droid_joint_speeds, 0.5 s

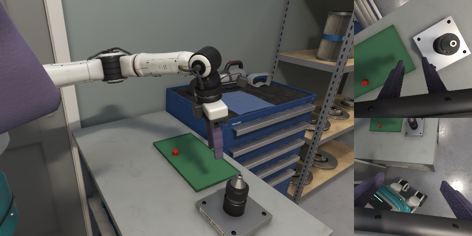R joints 154 44 -98 85 -35 103 34, 338 -158 534, 16 40 -90, 42 -86 -30, 128. L joints 88 43 -78 83 -104 94 45, 586 282 163, 22 7 -97, 11 -99 -4, 39. Torso joints 386. Base. Camera 408 -280 533, 10 90 -43, 99 -9 4

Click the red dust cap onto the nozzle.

[0.00, 0.00, 0.00, 0.00, 0.00, 0.00, 0.00, 0.00, -0.28, 0.77, -0.01, 0.76, -0.38, -0.38, 0.44, 0.69, 0.000, 0.000, 0.000, 0.000]
